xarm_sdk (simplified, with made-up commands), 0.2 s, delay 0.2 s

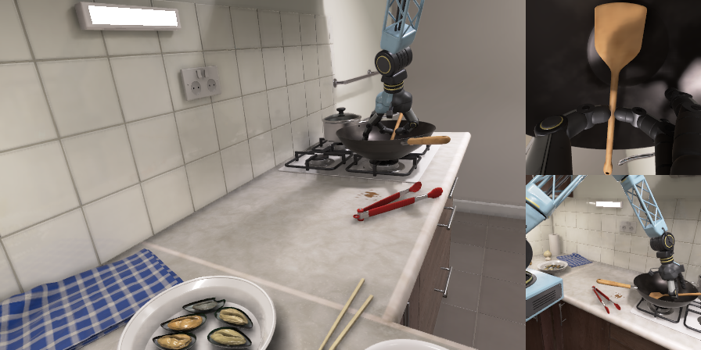R 555 -480 105, 7 -38 -92, 100 2 7, 4, tips 0 -16 158, 30 94 176, 0 11 160, -30 95 176. Camera 310 746 390, 53 -79 -31, -84 -52 -12
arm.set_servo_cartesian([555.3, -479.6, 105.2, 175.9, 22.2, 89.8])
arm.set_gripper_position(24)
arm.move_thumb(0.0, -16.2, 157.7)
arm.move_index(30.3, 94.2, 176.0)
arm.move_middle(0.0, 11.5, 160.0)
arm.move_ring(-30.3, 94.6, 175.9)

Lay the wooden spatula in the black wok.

arm.set_servo_cartesian([555.2, -479.5, 105.0, 175.9, 22.2, 89.8])
arm.set_gripper_position(44)
arm.move_thumb(0.0, -18.3, 157.7)
arm.move_index(30.3, 95.7, 176.0)
arm.move_middle(0.0, 13.4, 160.4)
arm.move_ring(-30.3, 95.5, 175.9)
